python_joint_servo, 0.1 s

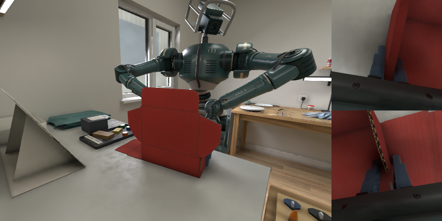R joints 75 30 -110 103 -134 66 -88, 460 -101 818, 37 -1 -93, -3 -100 0, 22. L joints 84 32 -123 107 40 -57 99, 464 128 821, 45 -2 -89, -3 -100 0, 9. Torso joints 438. Base. Camera 988 218 1127, -88 -42 -22, -44 90 2
right.servo_j([1.309, 0.515, -1.922, 1.799, -2.342, 1.145, -1.541])
right.gripper.move(0.022)
left.servo_j([1.463, 0.550, -2.151, 1.874, 0.696, -0.998, 1.721])
left.gripper.move(0.009)
torso.move(0.438)
base.move(0.000, 0.000, 0.000)

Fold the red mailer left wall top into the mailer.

right.servo_j([1.321, 0.522, -1.916, 1.808, -2.319, 1.150, -1.552])
left.servo_j([1.455, 0.545, -2.154, 1.858, 0.709, -0.986, 1.713])
left.gripper.move(0.004)
